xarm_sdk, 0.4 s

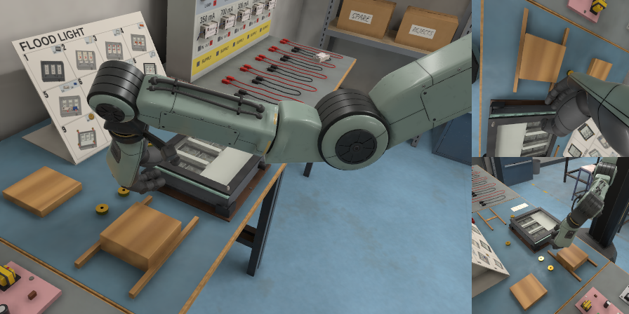R 646 238 102, -3 -84 -54, 43 48 -77, 34, tips 19 30 149, 31 84 150, 8 82 150, -14 48 80. Base. Camera 219 690 576, 42 -71 -57, -81 -58 13
arm.set_servo_cartesian([645.6, 237.9, 102.4, -125.0, 20.4, 164.4])
arm.set_gripper_position(249)
arm.move_thumb(19.3, 30.1, 148.6)
arm.move_index(30.9, 83.5, 150.1)
arm.move_middle(8.3, 82.3, 149.7)
arm.move_ring(-13.6, 48.3, 79.6)
base.move(0.0, 0.0, 0.0)

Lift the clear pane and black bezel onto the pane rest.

arm.set_servo_cartesian([631.2, 219.3, 119.5, -113.4, 4.6, 185.0])
arm.set_gripper_position(191)
arm.move_thumb(19.7, 33.4, 148.4)
arm.move_index(30.4, 79.4, 149.6)
arm.move_middle(8.4, 79.8, 149.2)
arm.move_ring(-13.6, 48.3, 79.7)
